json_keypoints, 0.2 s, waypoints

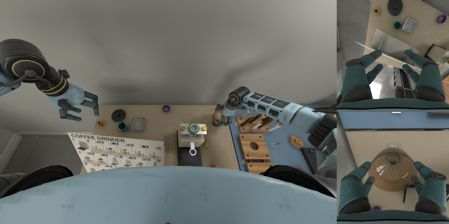R 449 -323 841, 0 0 -100, -100 0 0, 87, tips 19 -52 131, 19 51 131, -19 50 132, -19 -51 132. L 332 297 1125, 0 0 -100, 35 -94 0, 44, tips 19 30 131, 19 -30 131, -19 -31 131, -19 30 131. Base. Head 0 62. Camera 118 0 1525, 47 0 -88, 0 -100 0
{"right": {"points": [448.9, -323.3, 960.5, 502.5, -323.2, 840.6, 396.0, -323.3, 840.4], "thumb": [18.9, -51.6, 131.5], "index": [18.6, 51.1, 131.4], "middle": [-18.6, 50.4, 131.8], "ring": [-18.6, -51.0, 131.8]}, "left": {"points": [332.1, 297.1, 1245.2, 343.1, 266.8, 1125.2, 320.8, 327.3, 1125.2], "thumb": [18.9, 30.4, 130.8], "index": [18.6, -30.3, 130.9], "middle": [-18.6, -30.9, 131.0], "ring": [-18.6, 30.3, 130.9]}, "base": [0.0, 0.0, 0.000], "head": [-0.001, 1.080]}

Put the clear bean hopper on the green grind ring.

{"right": {"points": [440.1, -307.4, 1008.9, 486.0, -307.2, 889.0, 394.4, -307.3, 888.9], "thumb": [18.7, -45.7, 132.1], "index": [18.6, 41.0, 132.1], "middle": [-18.6, 43.4, 132.5], "ring": [-18.6, -43.3, 132.6]}, "left": {"points": [331.8, 297.2, 1245.2, 343.0, 266.7, 1125.2, 320.6, 327.5, 1125.2], "thumb": [18.9, 30.6, 130.8], "index": [18.6, -30.5, 130.9], "middle": [-18.6, -31.4, 131.2], "ring": [-18.6, 31.2, 130.9]}, "base": [-0.2, 0.3, 0.000], "head": [-0.003, 1.080]}
